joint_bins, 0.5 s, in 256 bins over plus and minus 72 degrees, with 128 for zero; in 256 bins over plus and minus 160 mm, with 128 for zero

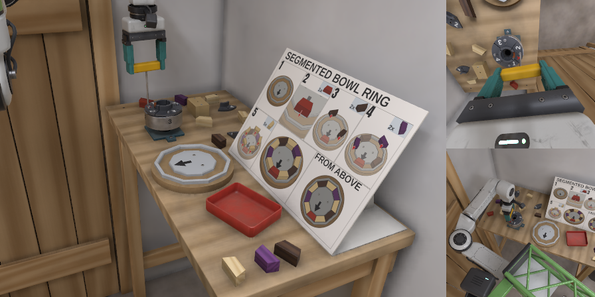R joints -18 105 86 96 -106 -92 -105, 715 -251 196, -1 0 -100, -45 90 0, 75. Torso joints 357. Base. Camera -337 -327 527, 87 -11 -48, -11 -99 4

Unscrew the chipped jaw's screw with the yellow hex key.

129 123 124 127 132 123 231 176 128 128 128 128
